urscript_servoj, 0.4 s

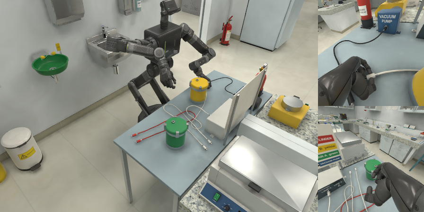R joints 2 114 7 122 -110 58 -67, 467 -400 300, 43 30 -85, 57 -82 0, 14, tips 17 26 106, 17 68 108, 6 43 74, -10 40 66, -21 39 59. L joints 47 29 -77 120 11 -103 135, 416 71 0, 26 -34 -90, -64 -76 10, 3, tips 17 -34 106, 20 -57 108, 7 -46 62, -10 -44 55, -23 -42 51. Torso joints 277. Base. Camera 1192 -1326 1126, -52 56 -64, 73 68 0
servoj([0.0367, 1.9868, 0.1241, 2.1251, -1.9183, 1.0051, -1.1613]) # right
rq_move(217) # right
set_thumb([0.017, 0.026, 0.106]) # right
set_index([0.017, 0.068, 0.108]) # right
set_middle([0.006, 0.043, 0.074]) # right
set_ring([-0.010, 0.040, 0.066]) # right
set_little([-0.021, 0.039, 0.059]) # right
servoj([0.8253, 0.5051, -1.3452, 2.0904, 0.1954, -1.8021, 2.3521]) # left
rq_move(248) # left
set_thumb([0.017, -0.034, 0.106]) # left
set_index([0.020, -0.057, 0.108]) # left
set_middle([0.007, -0.046, 0.062]) # left
set_ring([-0.010, -0.044, 0.055]) # left
set_little([-0.023, -0.042, 0.051]) # left
set_torso([0.277])
set_base([0.000, 0.000, 0.0000])

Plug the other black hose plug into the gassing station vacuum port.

rq_move(216) # right
set_middle([0.006, 0.044, 0.074]) # right
servoj([0.8248, 0.5059, -1.3449, 2.0907, 0.1950, -1.8012, 2.3522]) # left
rq_move(251) # left
set_middle([0.007, -0.046, 0.061]) # left
set_ring([-0.011, -0.043, 0.056]) # left
set_little([-0.022, -0.042, 0.051]) # left
set_base([0.000, 0.000, -0.0002])
